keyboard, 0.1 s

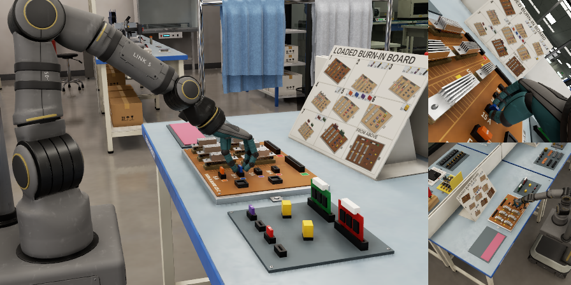R 49 348 1067, 11 99 1, 96 -11 25, 11, tips 12 27 104, 18 51 105, 3 51 105. Base. Camera 1185, -1 26 96, 100 3 0

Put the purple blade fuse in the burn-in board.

> d1 r9 s1
